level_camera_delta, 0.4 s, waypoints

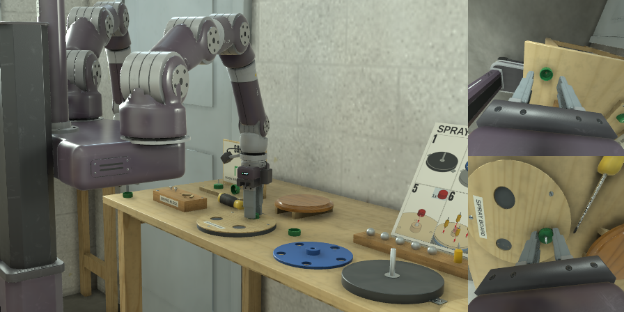R 51 418 1613, 0 100 0, 46 0 89, 28. L -317 399 1889, 0 100 -1, 80 0 60, 48. Base. Camera 447, 0 17 99, 100 -1 0

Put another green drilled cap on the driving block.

R500500500500500500520 L500500500 B500500500
